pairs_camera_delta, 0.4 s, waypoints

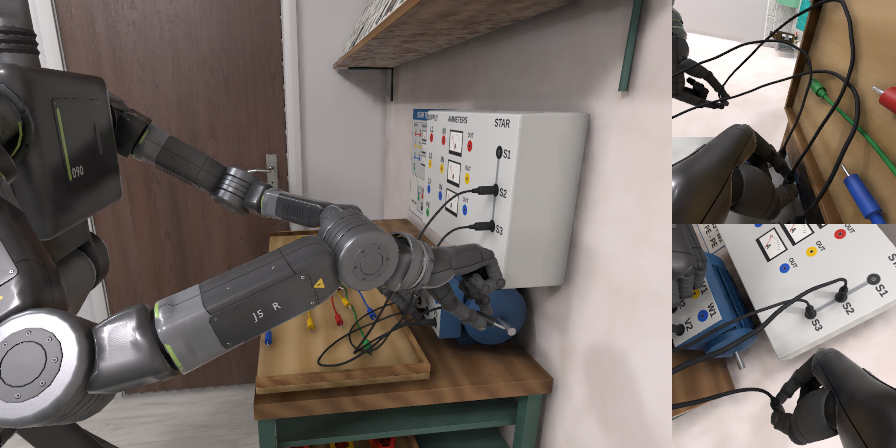R 192 118 548, 58 78 22, 63 -60 49, 1, tips 13 35 125, 16 58 126, 7 44 67, -10 42 59, -22 41 53. L 145 160 773, 68 71 21, -11 -18 98, 0, tips 15 -37 124, 17 -57 126, 7 -44 69, -10 -40 61, -21 -40 56. Base. Camera 418, -1 -96 -28

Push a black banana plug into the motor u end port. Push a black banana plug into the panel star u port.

R: position x=+1 y=+0 z=+0 rotation rx=+0.0 ry=+0.0 rz=+0.1 grip=-1 thumb thumb_x=+1 thumb_y=+8 thumb_z=-2 index index_x=+1 index_y=-7 index_z=-2 middle middle_x=+0 middle_y=+0 middle_z=+0 ring ring_x=+0 ring_y=+0 ring_z=+0 little little_x=+0 little_y=+0 little_z=+0 | L: position x=+15 y=-4 z=+7 rotation rx=+0.0 ry=-0.1 rz=-0.3 thumb thumb_x=+5 thumb_y=-36 thumb_z=-19 index index_x=+7 index_y=+37 index_z=-22 middle middle_x=+0 middle_y=+0 middle_z=-4 ring ring_x=+0 ring_y=+0 ring_z=-3 little little_x=+0 little_y=+0 little_z=-3 | base forward=+0 left=+0 turn_left=+0.0
